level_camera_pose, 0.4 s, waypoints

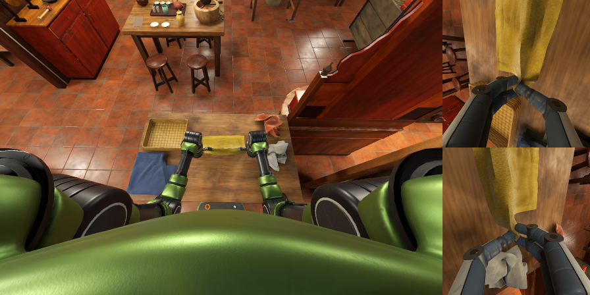R 180 877 389, 0 87 49, -4 -49 87, 0, tips 0 -9 142, 12 6 145, -12 3 146. L -138 878 385, 0 87 49, 1 49 -87, 0, tips 0 8 144, 12 -5 147, -12 -3 146. Base. Head 0 66. Camera 1813, 0 91 41, 100 0 0
R545719347500587549496451587000t500500500i500500500m500500500 L465719346500587549501549413000t500500500i500500500m500500500 B500500500 E500500

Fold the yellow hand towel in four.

R545727336500591541496459591000t500527483i500478488m500475485 L465727335500591541500541409000t500470480i500525485m500525485 E501500
